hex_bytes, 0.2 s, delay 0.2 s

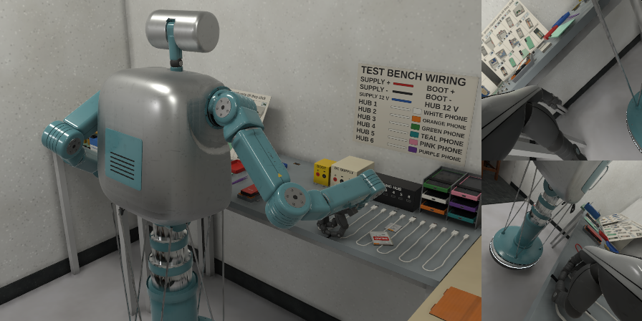R 266 746 1305, 0 100 -1, -73 1 69, 0, tips 18 38 106, 20 51 108, 7 44 64. L -414 823 1674, 0 100 0, -67 0 -74, 96, tips 15 12 123, 21 -106 124, 4 -106 125. Base. Camera 1543, 0 36 93, 100 1 0

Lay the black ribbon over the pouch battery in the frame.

7FE8027D1800800800FFF800800800800800800800800800800800800800800800000800800800800800800800800800800800800
